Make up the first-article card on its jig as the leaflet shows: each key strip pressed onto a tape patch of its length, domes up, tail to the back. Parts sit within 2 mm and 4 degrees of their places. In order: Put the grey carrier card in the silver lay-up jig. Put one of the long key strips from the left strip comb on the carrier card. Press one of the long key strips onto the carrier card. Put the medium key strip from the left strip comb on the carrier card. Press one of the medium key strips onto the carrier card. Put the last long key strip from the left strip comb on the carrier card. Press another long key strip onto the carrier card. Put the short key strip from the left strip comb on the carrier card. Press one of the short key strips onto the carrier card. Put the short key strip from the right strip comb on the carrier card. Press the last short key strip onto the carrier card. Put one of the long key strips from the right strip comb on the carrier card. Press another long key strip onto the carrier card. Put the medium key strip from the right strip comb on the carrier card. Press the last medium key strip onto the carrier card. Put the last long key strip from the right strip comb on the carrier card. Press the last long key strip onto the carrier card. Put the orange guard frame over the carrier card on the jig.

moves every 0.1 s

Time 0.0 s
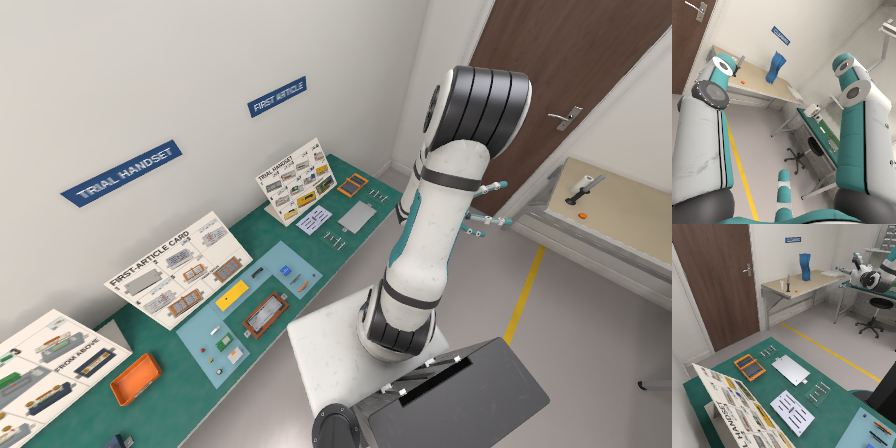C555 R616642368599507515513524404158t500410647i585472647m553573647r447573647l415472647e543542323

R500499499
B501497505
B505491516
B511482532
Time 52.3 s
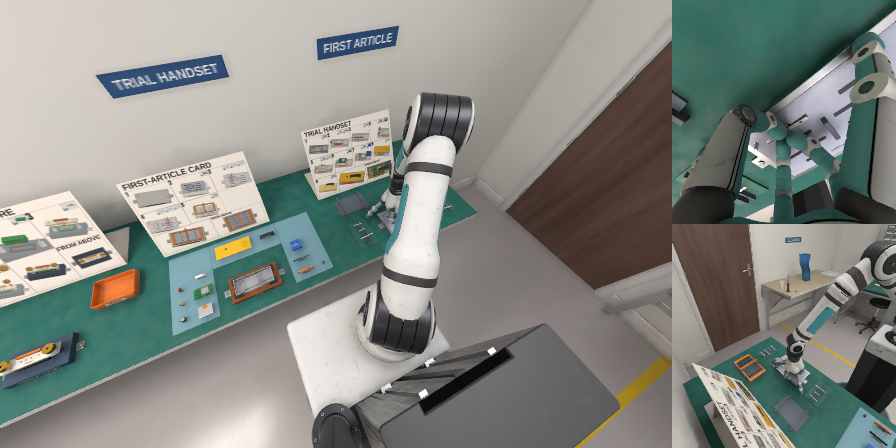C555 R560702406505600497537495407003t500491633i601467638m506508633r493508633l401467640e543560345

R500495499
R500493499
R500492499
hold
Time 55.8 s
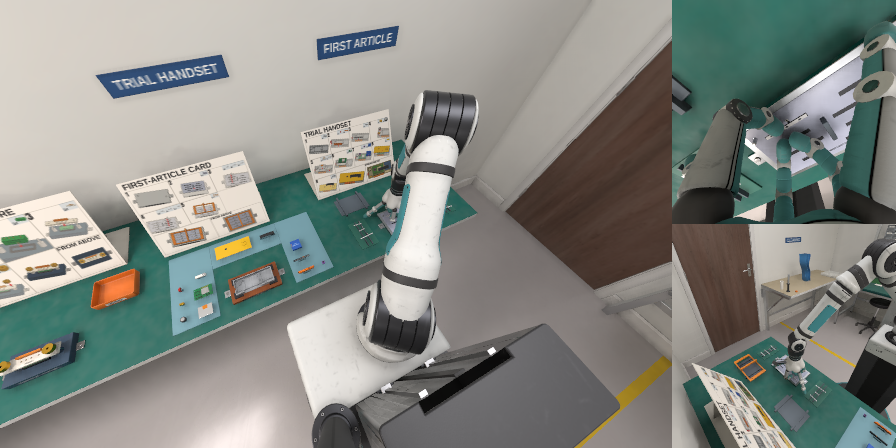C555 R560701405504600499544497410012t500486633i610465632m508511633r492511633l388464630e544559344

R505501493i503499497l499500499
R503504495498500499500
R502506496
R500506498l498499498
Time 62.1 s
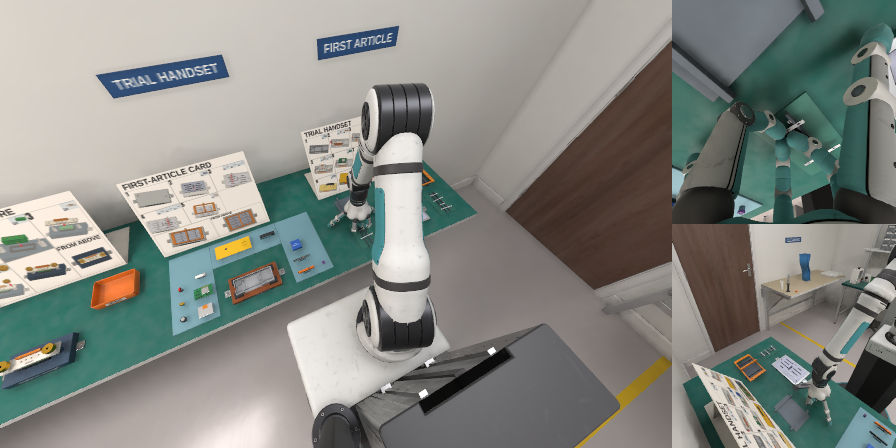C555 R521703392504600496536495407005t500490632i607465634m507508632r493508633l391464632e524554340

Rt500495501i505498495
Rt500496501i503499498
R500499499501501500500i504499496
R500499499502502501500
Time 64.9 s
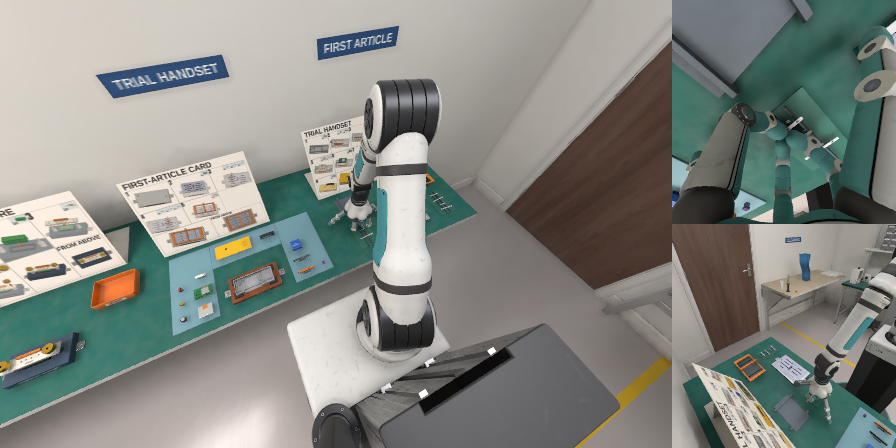C555 R521700392503600500533499406003t500491632i606465635m507507633r493507633l394466635e525551337

hold
hold
hold
R504495500
R509491501
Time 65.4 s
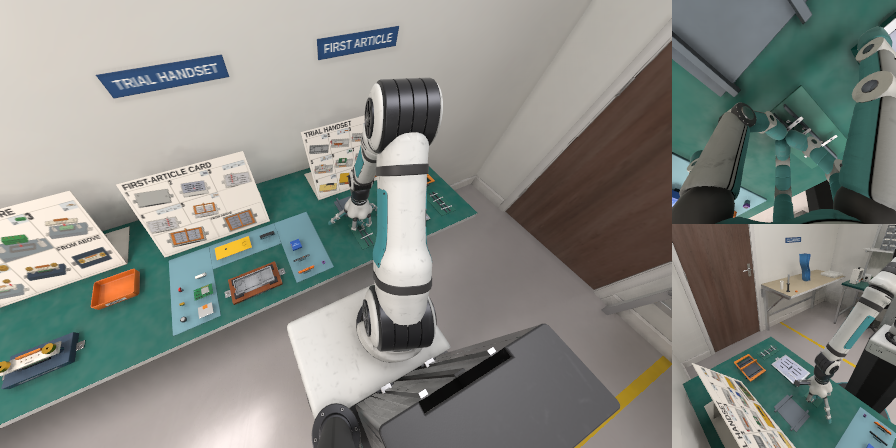C555 R522699392503600500533499406003t500491632i605465635m507507633r493507633l394466635e525550336

R521493504500501500500
R534497506
R544499508500501499500
R548500510500501499500
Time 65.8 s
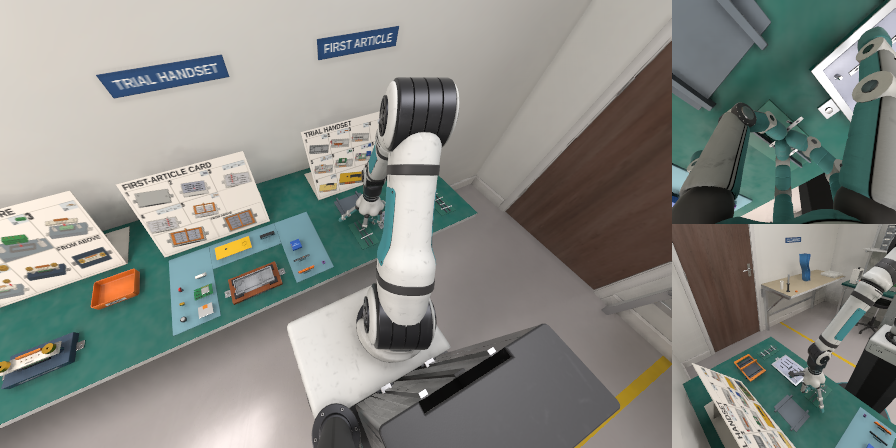C555 R535697394503600500532499405003t500491632i605465635m507507633r493507633l394466635e532550336

R549500510500502499500
R549500509
R544501508500501499500
R537504507500501499500
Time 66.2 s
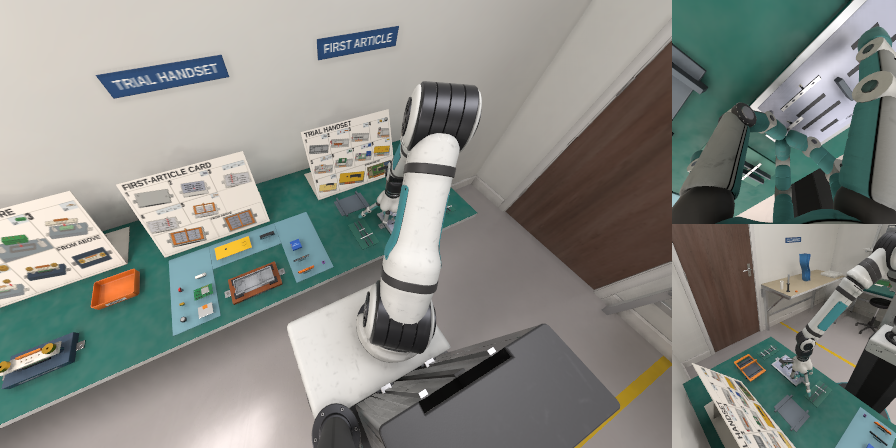C555 R555697399503600499530498405003t500491632i605465635m507507633r493507633l394466635e541553339

R523507505
R509509501
R502506499
R500502499501500499500
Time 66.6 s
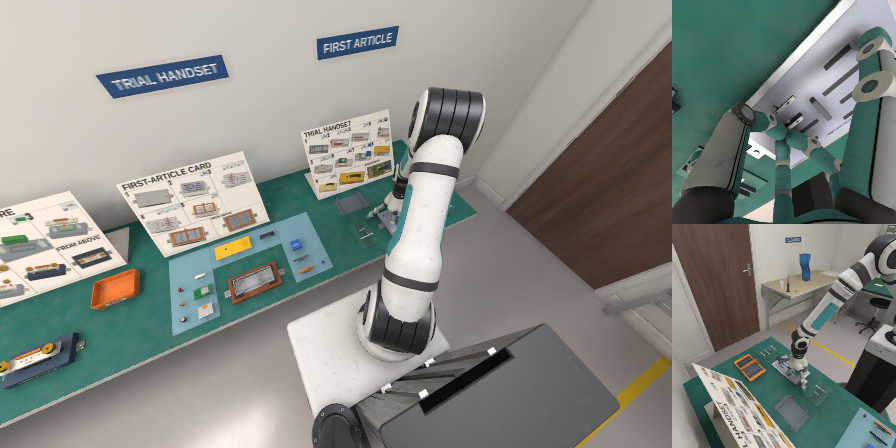C555 R561701400504600499529498404003t500491632i605465635m507507633r493507633l394466635e545556341

hold
hold
hold
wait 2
R499498499
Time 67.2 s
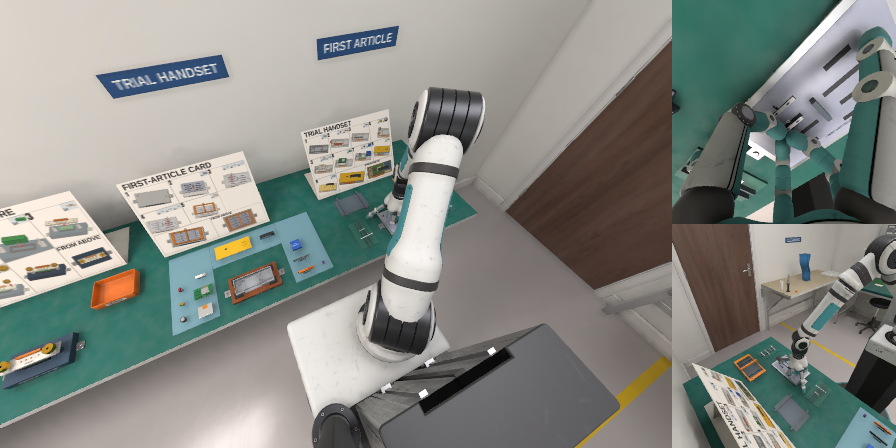C555 R561701400505600500529499404003t500491632i605465635m507507633r493507633l394466635e544556341

hold
hold
hold
R500502498500501500500
R500504498499502500500
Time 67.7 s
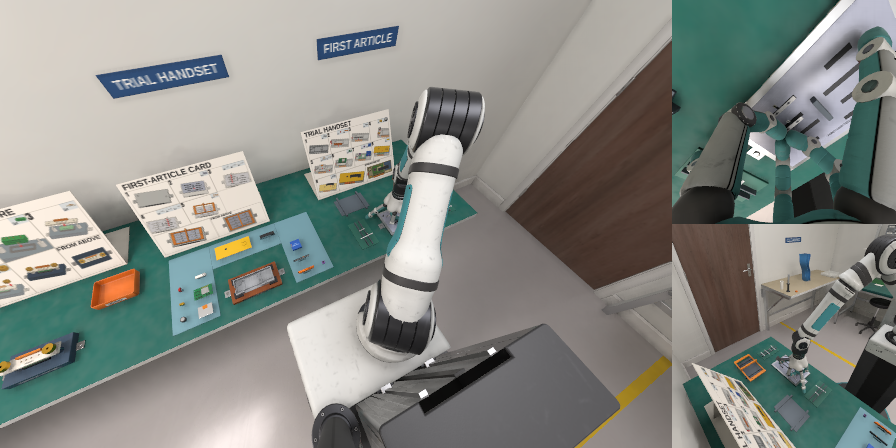C555 R561701400505600500528498404003t500491632i605465635m507507633r493507633l394466635e544556341

R500504499
R500502499
hold
Rt500501500r502500499
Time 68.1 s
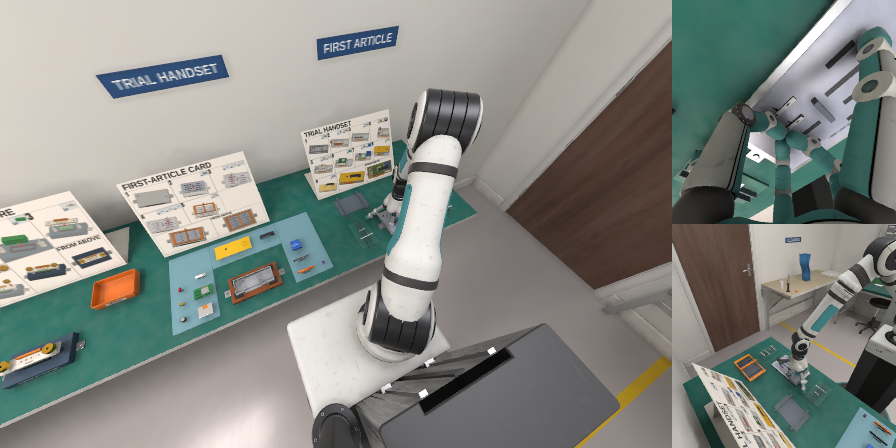C555 R561703400505600499528498404003t500491632i605465635m507507633r493506633l394466635e544557342

Rm499500500r501500500
Rt500499500m500501500r500501500
Rm501501500r499501500
Rt500498500
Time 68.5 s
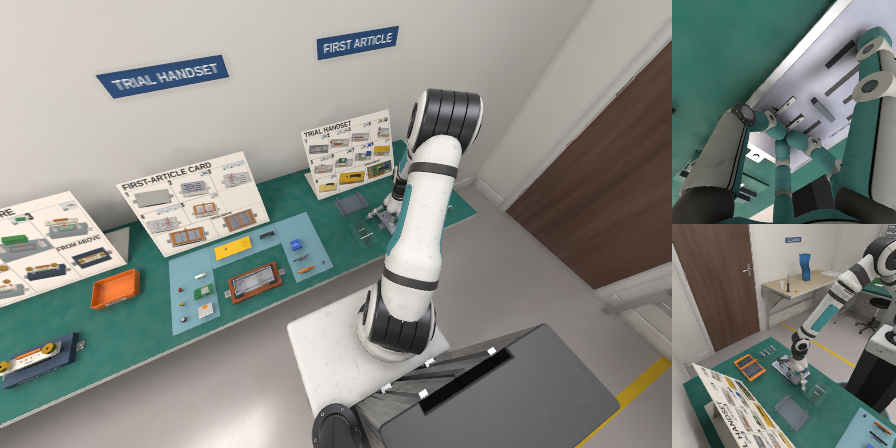C555 R561702400505600499528498404005t500490632i605465635m507508633r493507633l394466635e544557342

Rt500496500i504499497m502503500r498504500l497499497
Ri506498496m501503500r499504500l495498496
Ri506498495l494498495
hold
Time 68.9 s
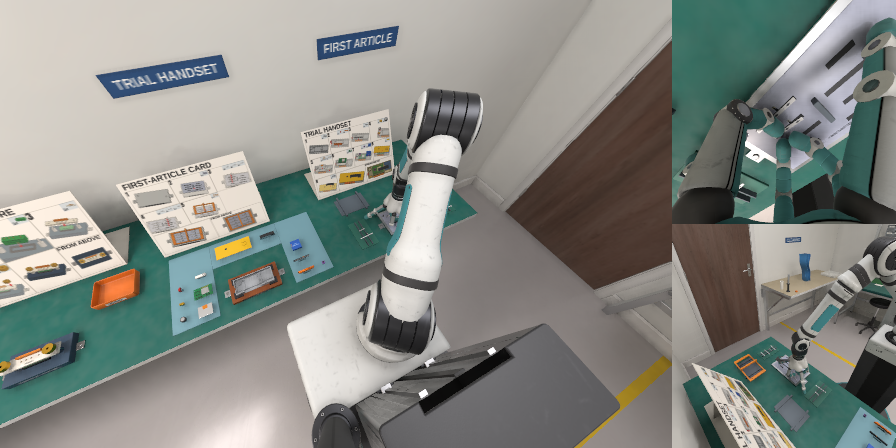C555 R561702400505600499528498404011t500487632i611464631m509511633r492511633l389464631e544557342

Ri502500498l498499498
R500497500
Ri501500499
R500497499
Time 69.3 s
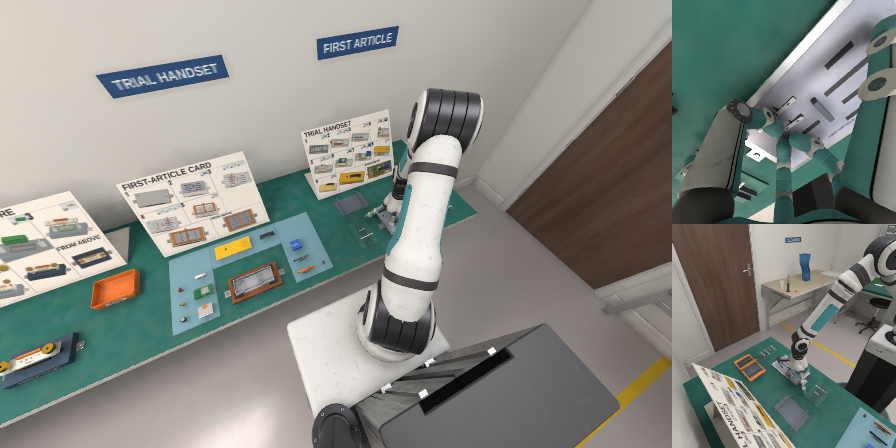C555 R561702400505600499528498404011t500487632i612464630m509511633r492511633l388463630e544557342

R500497499
hold
hold
hold
R501500499499497500500
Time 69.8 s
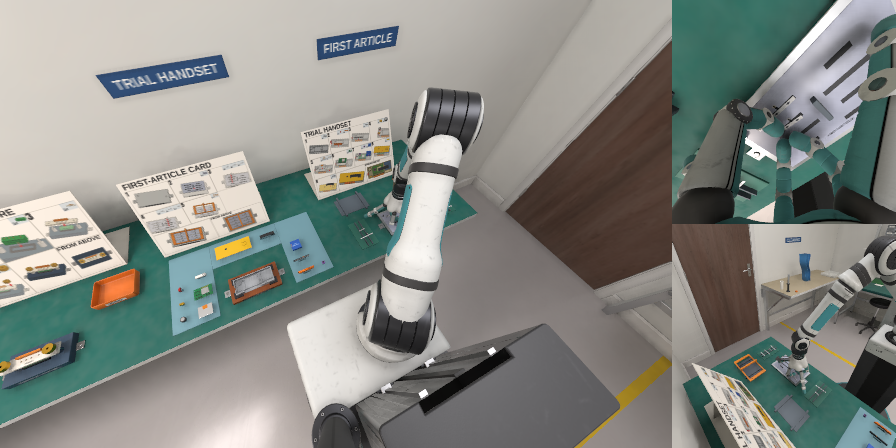C555 R561701400505600499528498404011t500487632i612464629m509511633r492511633l388463630e544557342

R502500499498495500500
R502501500499495500500
R501502500499497500500
R501502499
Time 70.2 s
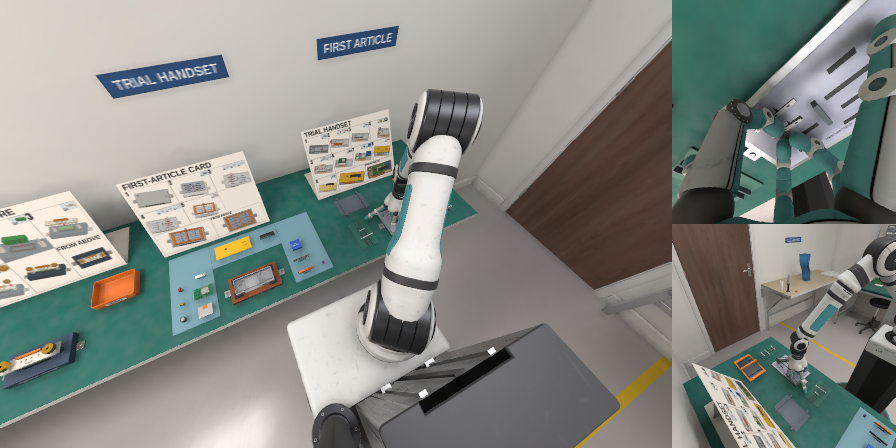C555 R561702400505600497534496406011t500487632i612464629m509511633r492511633l388463630e545558343

R500502499
R500501499
Rt500499501
Rt500500501m498499500r501499500
Rt500504501m496496500r503496500
hold
